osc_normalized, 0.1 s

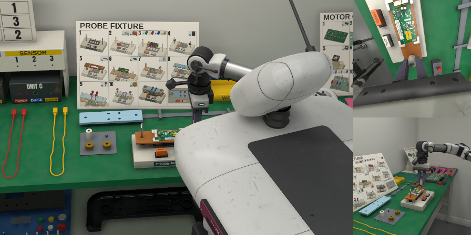R 681 -64 105, 0 0 -100, 97 -26 0, 19. Camera -642 568 1205, 74 -32 -60, -37 -93 3

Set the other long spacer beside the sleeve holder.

[0.000, -0.001, 0.040, 0.000, 0.000, 0.000, 0.74]
